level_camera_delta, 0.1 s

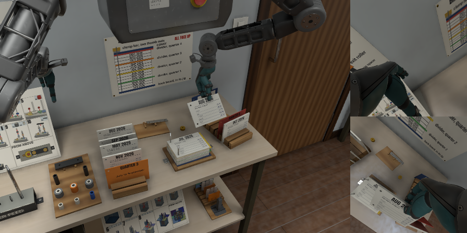R 136 702 1030, 30 78 -55, -34 63 70, 0, tips 15 39 124, 23 54 126, 7 54 125, -11 43 56. L -463 620 955, 0 100 0, 39 0 -92, 96, tips 15 12 123, 21 -106 124, 4 -106 125, -13 -107 122. Base. Camera 915, 0 61 79, 100 0 0

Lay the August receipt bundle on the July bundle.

R482508486483503490499t502521492i498488495m499490495r500500500 L500500500 B500500500
